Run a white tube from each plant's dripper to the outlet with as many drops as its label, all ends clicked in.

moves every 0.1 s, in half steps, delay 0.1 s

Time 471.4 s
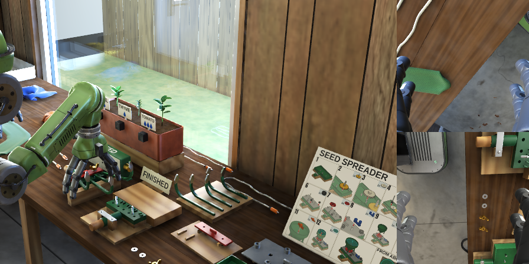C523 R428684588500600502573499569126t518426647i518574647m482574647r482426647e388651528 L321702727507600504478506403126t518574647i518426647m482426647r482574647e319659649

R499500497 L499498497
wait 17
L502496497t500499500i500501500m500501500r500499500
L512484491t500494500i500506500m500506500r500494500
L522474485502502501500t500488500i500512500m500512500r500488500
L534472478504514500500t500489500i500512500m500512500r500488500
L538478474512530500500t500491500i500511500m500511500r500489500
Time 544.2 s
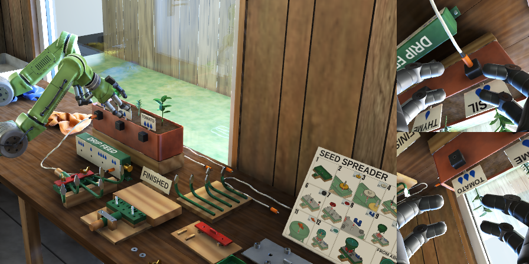C523 R436672709560568543473467590041t519471631i518529630m482529631r482471631e351680649 L391689765524597511488491599041t518529630i518471630m482471630r482529631e316669730

R494484510532536525500 L492458498528546484500
R495486513532534525500 L492458498530544485500
R495488516530534524500 L490458497531544486500
R497490517530536524500 L490458497532542489500
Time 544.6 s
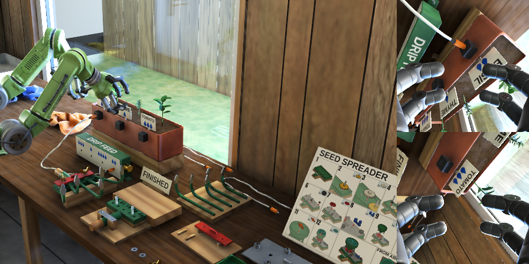C523 R435669712558569543504444583041t519471631i518529630m482529631r482471631e354679652 L390680765540590519519471594041t518529630i518471630m482471630r482529631e311673728

R497492517530536524500 L488458497534542490500
R496494519530534524500 L484460495535540488500
R495498516526532522500 L480466495536536491500
R495498513521526519500 L477472496533530491500
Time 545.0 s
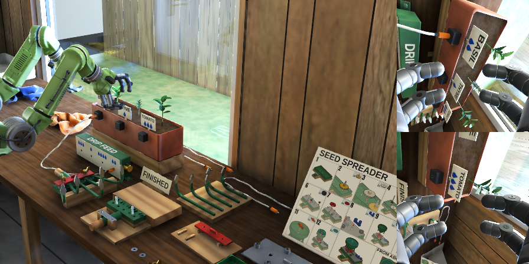C523 R435668716557570543535432564041t519471631i518529630m482529631r482471631e356678655 L388671765554580526542448574041t518529630i518471630m482471630r482529631e306677726

R497498510515520514500 L478484494526524495500
R499498506511514509500 L480494495519516495500
R498498503507508504500 L488498497511508497500
hold
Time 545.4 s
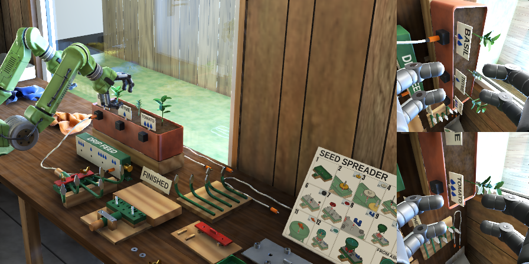C523 R435668718556571543552430548041t519471631i518529630m482529631r482471631e357678657 L384667764563571530551432553041t518529630i518471630m482471630r482529631e300682723

hold
hold
hold
hold
B500495500
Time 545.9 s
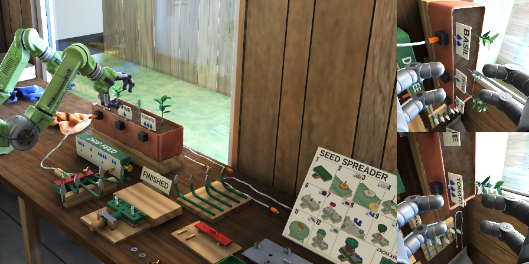C523 R435668718556571543553429547041t519471631i518529630m482529631r482471631e357678657 L384668764564571531551431552041t518529630i518471630m482471630r482529631e300683723

B501487500
B501477501
B501468501
B501460500
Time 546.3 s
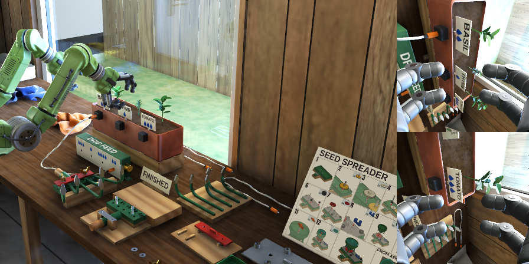C523 R438667715556571543552429547041t519471631i518529630m482529631r482471631e361678653 L387668761564571531551431552041t518529630i518471630m482471630r482529631e303682720

B501452500
B501446501
B502442501
B502439501
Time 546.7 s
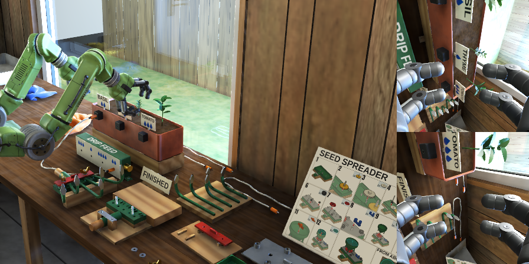C523 R453667700556571544553429547041t519471631i518529630m482529631r482471631e374678640 L403668745564571531551431552041t518529630i518471630m482471630r482529631e317682706

B502437501
B501436501
B501437500
B501439500
